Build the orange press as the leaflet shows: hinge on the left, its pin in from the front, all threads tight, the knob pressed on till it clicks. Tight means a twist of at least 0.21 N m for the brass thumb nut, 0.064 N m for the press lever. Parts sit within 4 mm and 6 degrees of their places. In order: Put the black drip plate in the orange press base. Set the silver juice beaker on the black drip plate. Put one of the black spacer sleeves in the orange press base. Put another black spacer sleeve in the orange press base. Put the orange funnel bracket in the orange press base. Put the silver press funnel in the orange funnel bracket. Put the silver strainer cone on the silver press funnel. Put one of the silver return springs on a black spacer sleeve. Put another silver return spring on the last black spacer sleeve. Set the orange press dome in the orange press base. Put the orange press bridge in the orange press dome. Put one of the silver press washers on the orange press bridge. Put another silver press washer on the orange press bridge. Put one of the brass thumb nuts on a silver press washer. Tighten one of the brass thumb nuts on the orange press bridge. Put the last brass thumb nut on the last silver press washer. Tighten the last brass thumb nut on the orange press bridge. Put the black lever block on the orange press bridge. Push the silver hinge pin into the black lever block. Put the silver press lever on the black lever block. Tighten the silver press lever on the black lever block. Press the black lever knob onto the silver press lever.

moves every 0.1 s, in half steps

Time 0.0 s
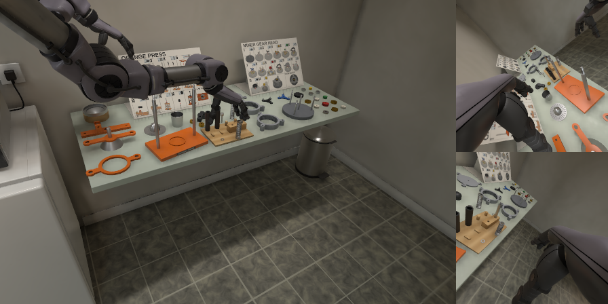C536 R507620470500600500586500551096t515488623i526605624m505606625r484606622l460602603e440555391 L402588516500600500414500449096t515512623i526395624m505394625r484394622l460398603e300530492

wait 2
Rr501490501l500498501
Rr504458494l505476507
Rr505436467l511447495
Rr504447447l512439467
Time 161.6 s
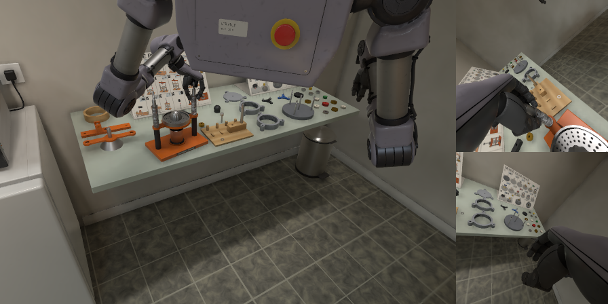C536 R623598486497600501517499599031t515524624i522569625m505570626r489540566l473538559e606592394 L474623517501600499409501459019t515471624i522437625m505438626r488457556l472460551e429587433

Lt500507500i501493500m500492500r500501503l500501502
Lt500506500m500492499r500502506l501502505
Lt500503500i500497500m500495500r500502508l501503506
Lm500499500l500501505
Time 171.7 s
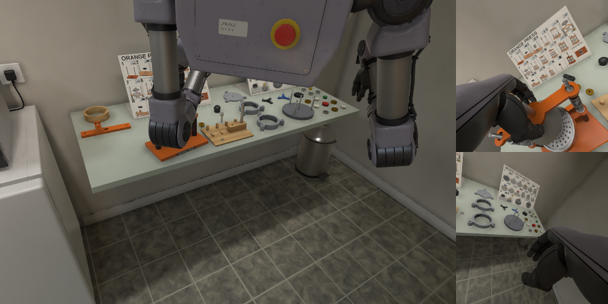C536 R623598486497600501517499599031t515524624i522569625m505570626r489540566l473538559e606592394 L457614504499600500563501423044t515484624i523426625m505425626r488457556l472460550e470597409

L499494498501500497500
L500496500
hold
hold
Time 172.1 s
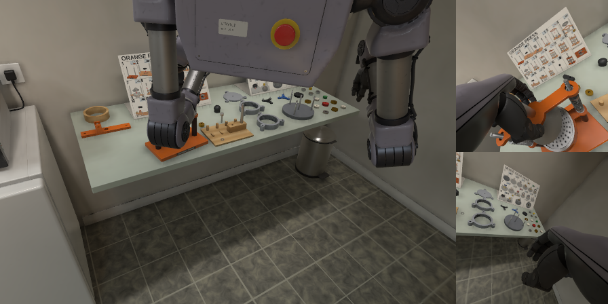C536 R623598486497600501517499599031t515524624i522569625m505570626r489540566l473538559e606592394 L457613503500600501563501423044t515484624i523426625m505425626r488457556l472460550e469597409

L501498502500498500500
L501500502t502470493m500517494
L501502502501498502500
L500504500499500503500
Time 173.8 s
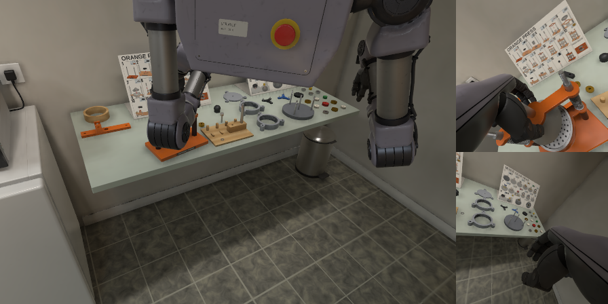C536 R623598486497600501517499599031t515524624i522569625m505570626r489540566l473538559e606592394 L458619504498600500564501423044t514484624i523426625m505425625r488457556l472460550e469596408

L500500500t502477496i499510498m500513496
L500500500498502501500t501492499i500503499m500504499
Lt500501500i500499500m500499500
hold
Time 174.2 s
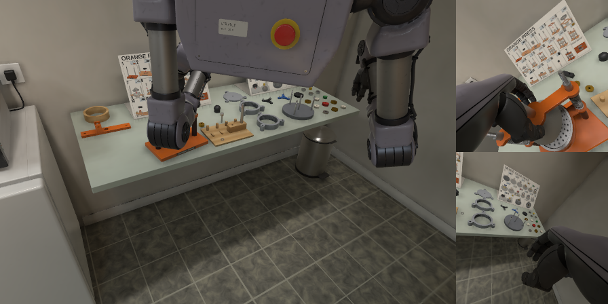C536 R623598486497600501517499599031t515524624i522569625m505570626r489540566l473538559e606592394 L457619504498600499564500423047t514486625i523425625m505424626r488457556l472460550e469597408

Li500499500m500499500
Lt500500499i500499500
Lt500502500i500497500m500497500
Lt500505500i501494500m500493500r500501503l500501503
Lt500506500i501492500m500493500r500501505l501502505
Lt501503500r500501505l501503506
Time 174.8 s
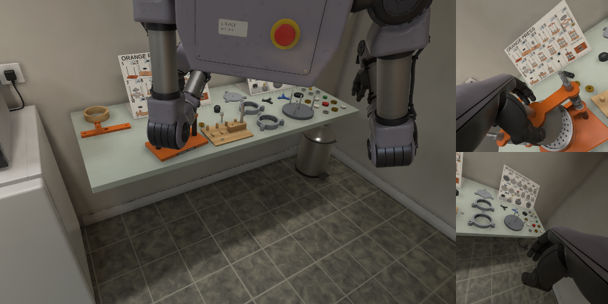C536 R623598486497600501517499599031t515524624i522569625m505570626r489540566l473538559e606592394 L457619504498600499564500423058t514491624i524419625m505418626r488458558l472461553e469597408

Lt501500500i500497500r500501505l500502505
R504512511500506500500t500497500i500504500m500503499 L500490500r500501505l500501504
R508534529500516500500t500493500i501507500m500507499 L501470502r500501504
R512554547500524500500t500490500i501510500m500510500 L501454502t500499500r500501503
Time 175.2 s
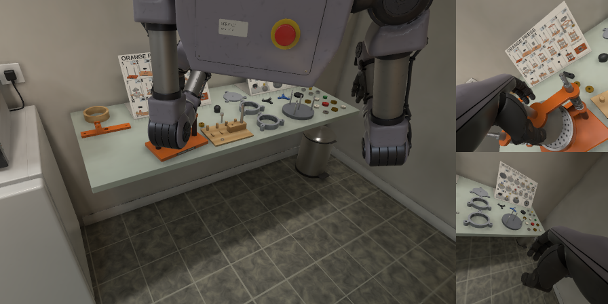C536 R624602489497600501522500598036t514521624i523573625m505573625r489540566l473538559e602594397 L458616504498600499564500423060t515491624i524416625m505416626r489459565l473463559e470597409

R515564559499528498500t501489500i501511500m500511500 L501448502
R516572562499532496500t500489500i501511500m500511500 L502446495496504501500l500500501
R515574565499532496500m500507500 L500440489490512501500
R513566559499530496500 L503448471484518502500
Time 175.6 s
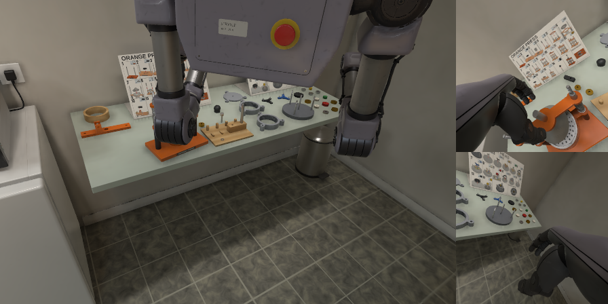C536 R627615500497600501541500591060t515510624i524584626m505584625r489540566l473538559e589595409 L458606503497600497562499421060t515491624i524416625m505416626r489460566l473463559e472597416

R509552550501526496500t500498500 L505466449477522502500
R507536531501516496500 L511496435477526500500
R503518514501508497500 L512524428477532500500
L514550433482534496500
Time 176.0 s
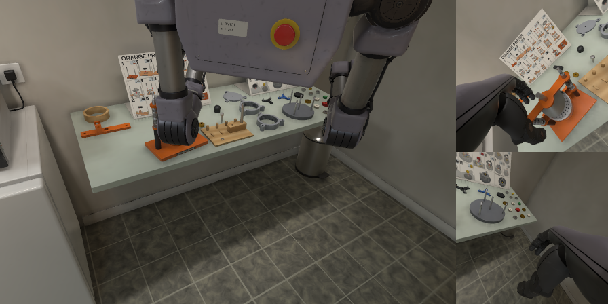C536 R629625509499600500554500584065t515507624i524587625m505586625r489540566l473538559e584594416 L459601491495598483547488413060t515491624i524416625m505416626r489460566l473463560e475597411

L515568441487536492500
R500500500 L517578445492538488500
L518580449498538484500
L519574451501538480500
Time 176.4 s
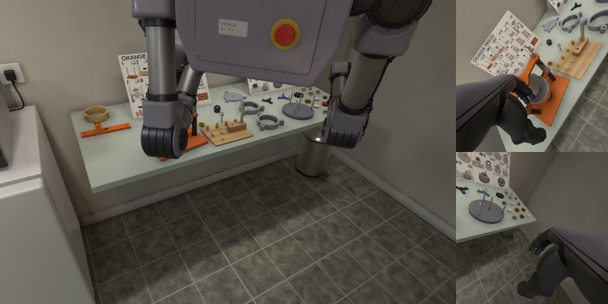C536 R629625509499600501554500584065t515507624i524587625m505586625r489540566l473538559e584594416 L463618477496597476516477404060t515491624i524416625m505416626r489460566l473463560e468591389

L517562452505540479500
L519550453508542476500
L519536457508538476500
L516528462507536478500
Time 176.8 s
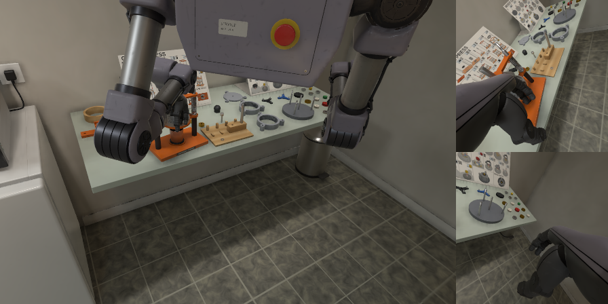C536 R629625509499600501554500584065t515507624i524587625m505586625r489540566l473538559e584594416 L468629467504598480484481403060t515491624i524416625m505416626r489460566l473463560e450581374

L513524466508534480500
L510518473505524483500
L503508486503510490500
hold
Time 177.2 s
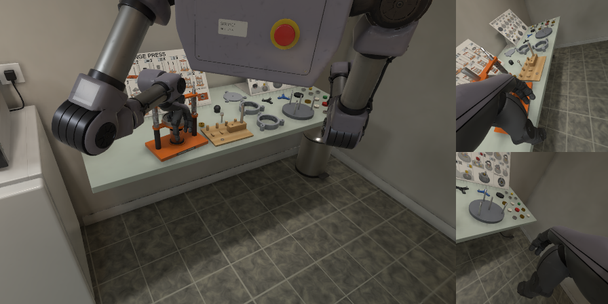C536 R629625509499600501554500584065t515507624i524587625m505586625r489540566l473538559e584594416 L470632462511598482465487407060t515491624i524416625m505416626r489460566l473463560e437573370

hold
hold
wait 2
R499502498
hold
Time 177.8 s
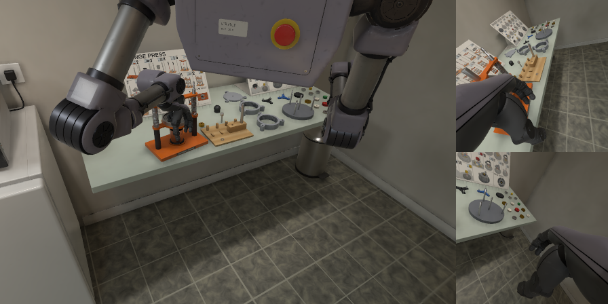C536 R629625509500600501554500584065t515507624i524587625m505586625r489540566l473538559e584594416 L470632462512598483466488407060t515491624i524416625m505416626r489460566l473463560e437573370

hold
hold
B500501502
B500504507
B500507516
